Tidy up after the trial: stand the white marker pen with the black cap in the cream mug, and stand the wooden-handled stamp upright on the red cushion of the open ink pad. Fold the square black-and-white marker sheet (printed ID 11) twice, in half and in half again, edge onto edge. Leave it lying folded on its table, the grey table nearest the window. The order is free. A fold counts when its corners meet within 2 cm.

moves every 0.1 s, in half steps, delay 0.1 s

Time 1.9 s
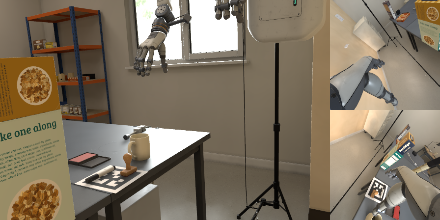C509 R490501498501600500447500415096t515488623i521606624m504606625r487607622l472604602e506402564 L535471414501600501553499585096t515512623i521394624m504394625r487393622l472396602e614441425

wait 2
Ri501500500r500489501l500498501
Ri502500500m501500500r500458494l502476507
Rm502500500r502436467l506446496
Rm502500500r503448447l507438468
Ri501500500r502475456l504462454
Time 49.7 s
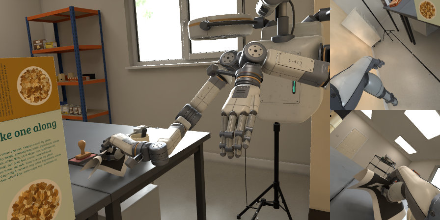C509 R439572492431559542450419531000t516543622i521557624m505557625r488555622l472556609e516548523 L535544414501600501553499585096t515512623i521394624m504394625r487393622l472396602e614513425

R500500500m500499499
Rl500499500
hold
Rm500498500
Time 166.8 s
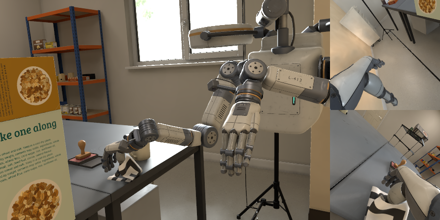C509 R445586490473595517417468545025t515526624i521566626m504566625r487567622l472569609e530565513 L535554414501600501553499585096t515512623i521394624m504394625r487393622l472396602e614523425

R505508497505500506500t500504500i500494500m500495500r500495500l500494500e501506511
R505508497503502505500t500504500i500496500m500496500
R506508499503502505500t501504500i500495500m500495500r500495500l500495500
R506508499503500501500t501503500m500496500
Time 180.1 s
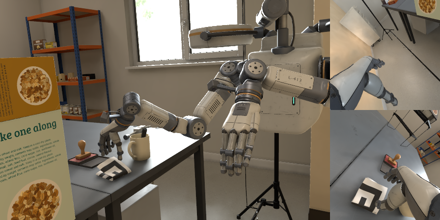C509 R444574497497600505421494561070t515504624i521590625m504590625r487590622l472591609e519556510 L535554414501600501553499585096t515512623i521394624m504394625r487393622l472396602e614523425

R508510494505500504500t500494500i500505500m500506500r500506500l500506498
R508510494505500504500
R508510494505500506500t500494500i500505500m500506500r500505499l500506497
R508510494504500507500
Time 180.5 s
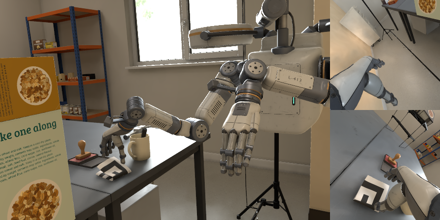C509 R446576496493599509421489560082t515498624i521595625m504596626r487596622l472596606e522559510 L535554414501600501553499585096t515512623i521394624m504394625r487393622l472396602e614523425

R508510494503500505500t500495500i500506500m500505500r500505500l500505498
R508510494505500504500l500502499
R509512495505500506500t500497500m500503500r500503500l500502499
R507512496505500506500
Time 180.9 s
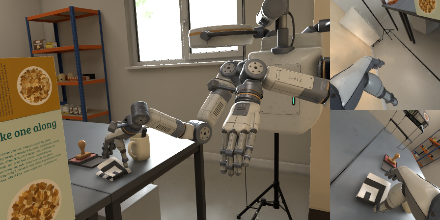C509 R448578495488599512422483560093t515493624i521601625m504601626r487601622l473600604e525561511 L535554414501600501553499585096t515512623i521394624m504394625r487393622l472396602e614523425

R504510498503500505500
hold
hold
R495510498i500501500m500501500r500501500
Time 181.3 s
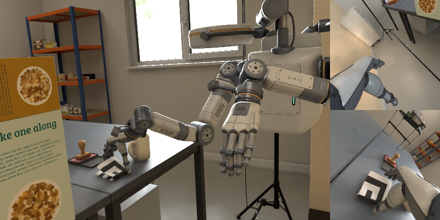C509 R448580495486598514422481560094t515492624i521601625m504601626r487602621l472601604e526562511 L535554414501600501553499585096t515512623i521394624m504394625r487393622l472396602e614523425

R492520497t500502500i500499500r500499500
R493524499t500506502i500497501m500499500l500499501
R496522502499500498500t500505500i500496500m500496500r501495500l500501500
R500516500497500495500t500503500i500496500l499500500
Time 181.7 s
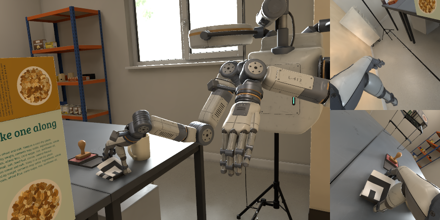C509 R447584495487598513422481560088t515496625i521599626m504601626r487600621l472601604e526562512 L535554414501600501553499585096t515512623i521394624m504394625r487393622l472396602e614523425

R502508499496500493500t500502499m500496500r500494500l500497502
R502504499495500494500t500503500i500497500m500496500r500496500l500496502
R502504499495500494500t500504500i500497500m500496500r500495500l500495502
R503504496494500492500t500504500i500497500m500496500r500496500l500497501
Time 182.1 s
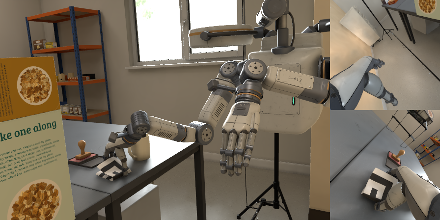C509 R447586494492599510421487560080t515500625i521595626m504595626r488594621l472596606e525562511 L535554414501600501553499585096t515512623i521394624m504394625r487393622l472396602e614523425

R503504496494500492500t500504500i500497500m500495500r500495500l500498501
R504504498494500492500t500504500i500497500m500495500r500496500l500496502
R504502498496500493500t500504500i500497500m500495500r500495500l500493502
R504502498497500495500t500504500i500497500m500495500l500497501
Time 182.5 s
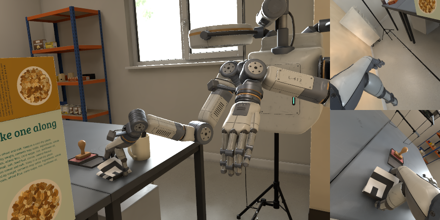C509 R448587493498600506421495561070t515505625i521591626m504590626r488588621l472591609e525561510 L535554414501600501553499585096t515512623i521394624m504394625r487393622l472396602e614523425

R504502498496500497500t500503500i500497500l500497501
Ri500497500
Ri500497500
Ri500501500r500496500l500496500
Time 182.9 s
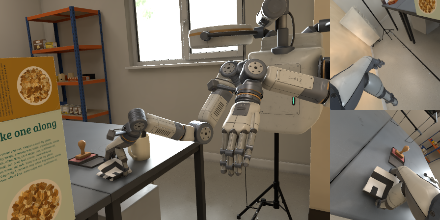C509 R449587493499600504421497561064t515507625i521587626m504586626r488586621l472588610e525561510 L535554414501600501553499585096t515512623i521394624m504394625r487393622l472396602e614523425

Rt500506500i500499500m500498500
Rt500510500i500497500m500496500
Rt500512499i500495500m500496499l500499500
Ri500495500m500496499r500497500l500497500
Ri500496500m500495500r500495500l500495500
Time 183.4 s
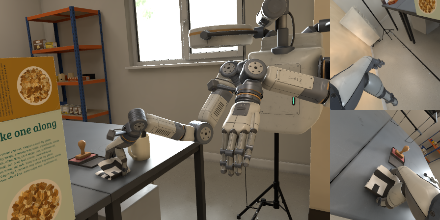C509 R449587493499600504421497561051t515517624i521584626m504582625r488583621l472584609e525561510 L535554414501600501553499585096t515512623i521394624m504394625r487393622l472396602e614523425

Rt500501500i500496500r500494500l500494500
Rm500496500r500495500
Rr500496500l500496500
Rm500497500r500497500
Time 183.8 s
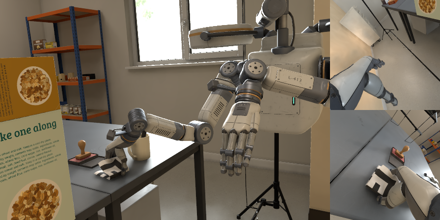C509 R449587493499600504421497561047t515517624i521581626m504579625r488576621l472578609e525561510 L535554414501600501553499585096t515512623i521394624m504394625r487393622l472396602e614523425

Rt500501500
Rr500498500l500499500
Rt500501500l500499500
hold
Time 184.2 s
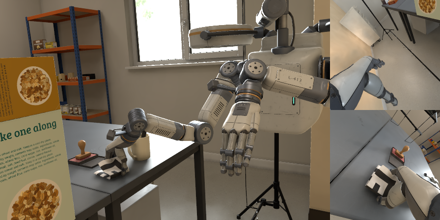C509 R449587493499600504421497561047t515516624i521580626m504577626r488573621l472575609e525561510 L535554414501600501553499585096t515512623i521394624m504394625r487393622l472396602e614523425

Rm500498500r500499500l500499500
R500500500498500496500t500501500m500499500
R500502500493500490500t500497500i500502500m500502500r500504500l500504501
R500504500491500487500t500494500i500504500m500507500r500510500l500510500
R502504499494500492500t500489500i500509500m500512500r500515500l501515499
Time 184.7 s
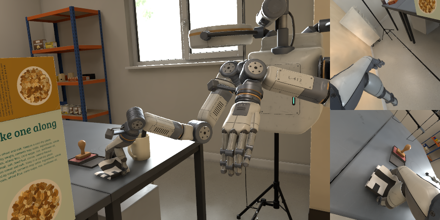C509 R449587493505600500421504561051t515514624i521582626m504579626r488577621l472579610e523559510 L535554414501600501553499585096t515512623i521394624m504394625r487393622l472396602e614523425

R505504497498498496500t500493500i500505500m500508500r500510500l501509499
R514506493499496498500t500491500i500510499m500509499r500510500l501507499
R525506487499492498500t500494500i500509499m500508500r500507500l500505498
R531506481500488500500t500493500i500510499m500509500r500507500l499506498
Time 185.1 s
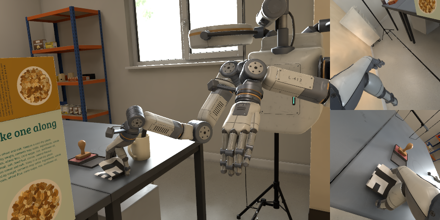C509 R452587491506600499419505558073t515503624i521592625m504592625r488591622l473591609e525561510 L535554414501600501553499585096t515512623i521394624m504394625r487393622l472396602e614523425

R534506480503486501500t500493500i500509499m501509500r500507500l499507497
R537508480504486503500t500495500i500507500m501507500
R537510480504486507500t500495500i500506500m501507500r500505500l500505497
R532512483507488512500
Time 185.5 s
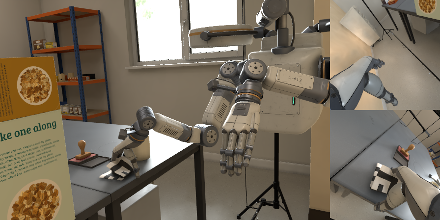C509 R459588488502600502413500550091t515496624i521603624m504602625r488598622l473596607e532565511 L535554414501600501553499585096t515512623i521394624m504394625r487393622l472396602e614523425

R525514487511490517500m500502500e529522521
R516516492513494520500i500498500m500499500
R507516496512498523500i500497501m500498501
R504512498511500521500i500497501m499497501e509512525
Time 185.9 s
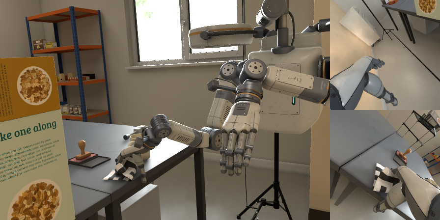C509 R462590486486598510412483545094t515494624i521603625m505603625r488600622l473596606e537570515 L535554414501600501553499585096t515512623i521394624m504394625r487393622l472396602e614523425

R504512498510500519500i500497501m499497501e497510529
R502512499509500518500i500496500m499497500e495506525
R502510499507500514500m500497500e498504517
Ri500497500
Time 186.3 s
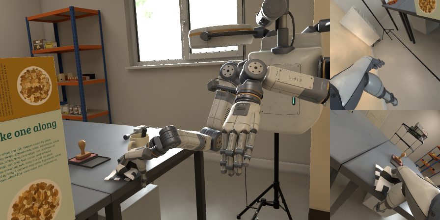C509 R462592486473595517416468543090t515494624i521600625m504600625r488600622l473596606e537571520 L535554414501600501553499585096t515512623i521394624m504394625r487393622l472396602e614523425

Rm500498500
hold
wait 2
R500498500495500491500i500499501
R498492501490500481500
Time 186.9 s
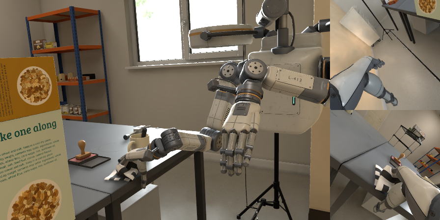C509 R462592486474595517415469543090t515494624i521599625m504600625r488600622l473596606e537571520 L535554414501600501553499585096t515512623i521394624m504394625r487393622l472396602e614523425

R496488502486500473500
R496488502484500470500
R497488504483500468500
R495486503483500468500
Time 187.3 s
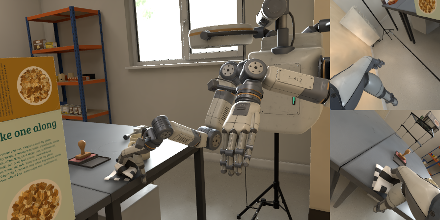C509 R462589486494600506411492546090t515494624i521599626m504600625r488600622l473596606e533568516 L535554414501600501553499585096t515512623i521394624m504394625r487393622l472396602e614523425

R493478504490496476500
R491470505495490487500t500497500i500502500m500501501r500503500l499506497
R482472505496482493500i500504500m500503500
R476482506497474495500m500503500
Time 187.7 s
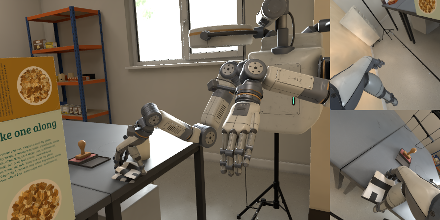C509 R460584487506600501408505539093t515492624i521601626m504600626r488602622l473599605e527565515 L535554414501600501553499585096t515512623i521394624m504394625r487393622l472396602e614523425

R478490505498474496500
R483494502500480500500m500501500
R491498500500490500500
hold
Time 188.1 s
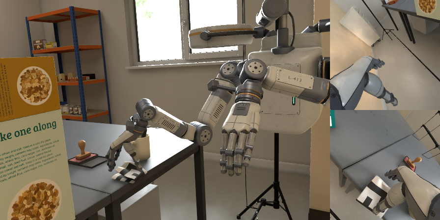C509 R456582487508600501403507525095t515491624i521600626m504602625r488603622l472600605e525564517 L535554414501600501553499585096t515512623i521394624m504394625r487393622l472396602e614523425

hold
R500498500
hold
R500500500
hold
Rt500502501i500500499m500498500r500498500l499500500
R512500493499508503500t500505501i500502499m500499500
R526502489500518504500t500504500i500501499m500497500r500497500l500499500
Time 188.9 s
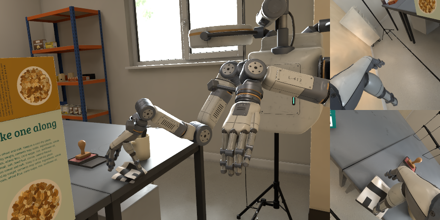C509 R456582487507600501404507526093t515492624i521599626m504601625r488602622l472599605e526564517 L535554414501600501553499585096t515512623i521394624m504394625r487393622l472396602e614523425

R529506491503522505500i500501499
R525512496504522507500t500502500i500502499m500497500r500497500l500501500
R515516499503514505500m500498500l499502499
R504520500500504500500m500498500r500498500
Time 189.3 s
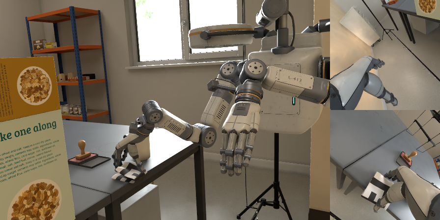C509 R462584486503600502409502540085t515497626i521595627m504598625r488599622l473597606e530566515 L535554414501600501553499585096t515512623i521394624m504394625r487393622l472396602e614523425

R498518501496500493500t500500499i500504498
R498514501493500488500t500499500i500507498r500498500l500498501
R498508501495500491500t500505501i500504499m500498500r500497500
R498506501499500494500t500500499i501503499m500499500r499500500l501500500
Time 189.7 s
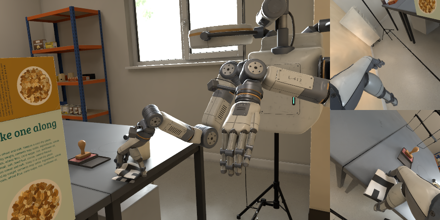C509 R462587486507600499409507541085t515497625i520597627m504597625r488597622l472597606e530566514 L535554414501600501553499585096t515512623i521394624m504394625r487393622l472396602e614523425

R493508504500502496500i501502499r500501500l500501500
R489508508501504497500t500498499
R481508512501506497500m500501500
R473508517499508498500i500505498
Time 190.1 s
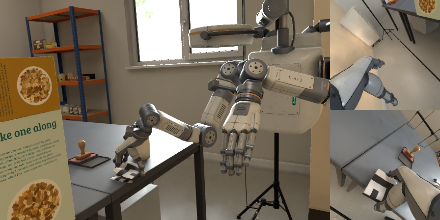C509 R460587487508600499410508543083t515497624i521594627m504596625r488597622l472597606e528564514 L535554414501600501553499585096t515512623i521394624m504394625r487393622l472396602e614523425

R469508519499510498500i500506498
R469508519500510496500t500506501i500508498m500499500r500498500l500499500
R474508516500508496500t500511501i500505499m500497500
R482508509499506498500t500513501i500502500m500496500
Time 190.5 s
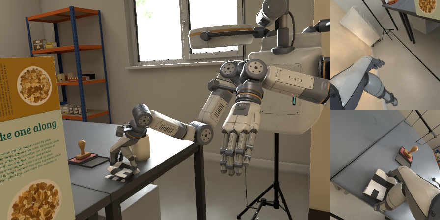C509 R453587490508600498413508549082t515500625i521597627m504597625r488596622l473595607e524562514 L535554414501600501553499585096t515512623i521394624m504394625r487393622l472396602e614523425

R491506505t500495499i500501499m500501500r500502500l499504498
Rt500490499i501501498l499505498
Rt500488499m500504500
R501506502t500496500i501498498
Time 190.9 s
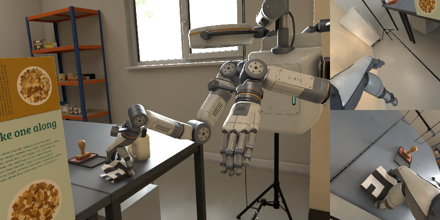C509 R452587491508600498414508550082t515499624i521599625m504594625r488597622l473595607e523561514 L535554414501600501553499585096t515512623i521394624m504394625r487393622l472396602e614523425

Ri500498500m501504500
Rt500499500i500500501m501506500r500502500l500503499
R500498500505502504500t500499500
R499488498509504513500t500498500i500502501m500506501r500502500l500503499
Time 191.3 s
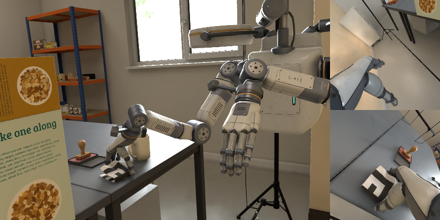C509 R452587491507600500414506551088t515495624i521598625m505600625r488599622l472598606e523561514 L535554414501600501553499585096t515512623i521394624m504394625r487393622l472396602e614523425

R501476497513506520500m500502500
R505470497515508524500t500502500i500497500m499496500r500498500l500498501
R505472493517512525500t500505501i500497500m500498500r500495500l500497502
R500476487517516525500t500503500m500497500r500497500l500497501
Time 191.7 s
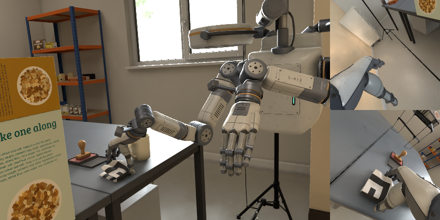C509 R452581491490599511418485556086t515497625i521596626m504599625r488597622l472597606e525562513 L535554414501600501553499585096t515512623i521394624m504394625r487393622l472396602e614523425

R494484480516520521500t500504500i500496500m500495500r500496500l500498501
R489490479513522516500r500495500l500497501
R488494481511520512500t500503499m500495500
R489500483509518509500t500503499i500497499m500495500r500495500l500497501
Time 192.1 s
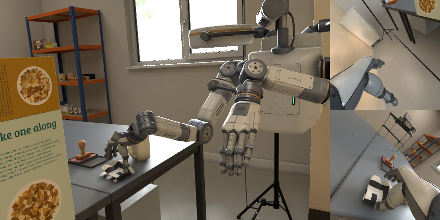C509 R449578487479595524431469565077t515501625i521593626m504594625r488591622l472593608e524558506 L535554414501600501553499585096t515512623i521394624m504394625r487393622l472396602e614523425

R491504487505514506500t500504500i500497500m500495500l500497501
R493508495502510504500t500506500i500496500m500495500r500495500l500495501
R492512502496506497500t500506500i500494500m500495500r500496500
R492514506492502493500t500505500i500496500m500495500r500495500l500494501
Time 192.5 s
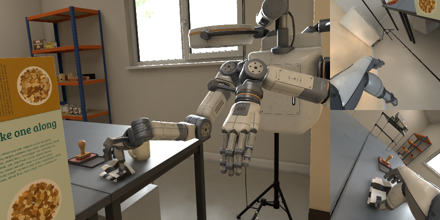C509 R448580485479594527437466570066t515507624i521588626m504588625r488586622l472588609e522553502 L535554414501600501553499585096t515512623i521394624m504394625r487393622l472396602e614523425

R493512508488500490500t500505500i500496500m500495500r500496500
R493514508486500487500t500505500i500495500m500495500r500495500l500494500
R493516508483500484500t500505500m500495500r500495500
R494516505480500483500t500504500i500495500m500495500r500495500l500496500
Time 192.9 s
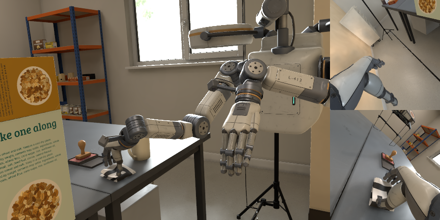C509 R446583487489598517435480573054t515513624i521582625m504582625r488581622l472581609e520553503 L535554414501600501553499585096t515512623i521394624m504394625r487393622l472396602e614523425

R496514505479500482500t500504500i500495500m500495500
R496514505478500480500t500503500i500497500m500499500r500496500l500497500
R496512505479500482500t500508500i500495500m500498500r500496500l500496500
R497508504481500485500t501512498i500494499m500497499r500496500l500496500
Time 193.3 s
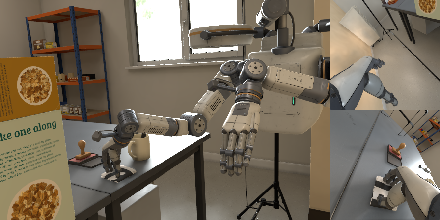C509 R446586487503600501434502575045t515518624i521577625m504578625r488576622l472578609e518551504 L535554414501600501553499585096t515512623i521394624m504394625r487393622l472396602e614523425

R499504503488500490500i500494499r500496500l500497500
Rt500506499i500495499m500496500r500496500l500496500
Rt500501500i500498500r500496500l500496500
Rt499498501r500497500l500496500
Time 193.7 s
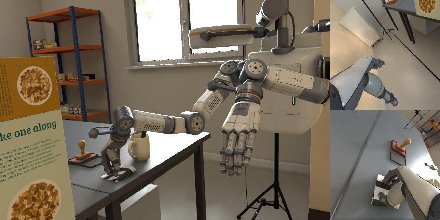C509 R446586487508600495434509575030t516527623i521571624m504574625r488571622l472573609e517550505 L535554414501600501553499585096t515512623i521394624m504394625r487393622l472396602e614523425

Rm500499500r500497500
Rt499497501m500499500l500498500
Rr500498500
hold
R502486499t500497500i500502500m500501500r500502500l500502500
R505470497t500493501i500505501m500504501r500508500l500507500
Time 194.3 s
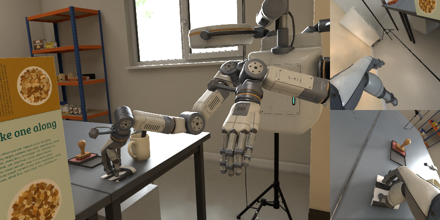C509 R446586487508600496434508575032t515524624i521571625m504572625r488567622l472570609e517550504 L535554414501600501553499585096t515512623i521394624m504394625r487393622l472396602e614523425

R510456493t500491500i500507500m500507500r500511500l501510500
R519450488500498500500i500506500r500510500l501509500
R541458483500492500500t500496500l500506500
R565472477500486500500
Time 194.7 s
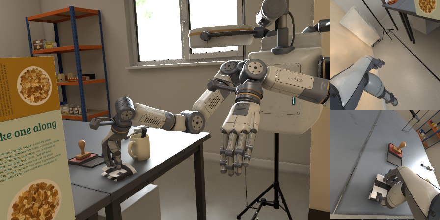C509 R449576485507600496433508574048t515516624i521578625m504579625r488579622l473580609e519550503 L535554414501600501553499585096t515512623i521394624m504394625r487393622l472396602e614523425

R580486472502482499500
R588494470502480499500e558542490
R577498475502482499500e560532482
R559500483500486500500e553522481
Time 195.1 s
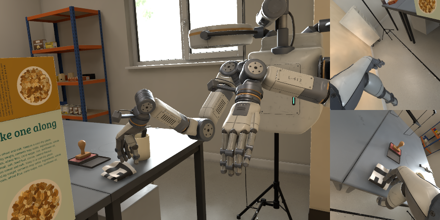C509 R467573480507600497423507564049t515514624i521579625m504579625r488580622l472582609e530559500 L535554414501600501553499585096t515512623i521394624m504394625r487393622l472396602e614523425

R531500490500492500500e532510488
R510500497
hold
hold
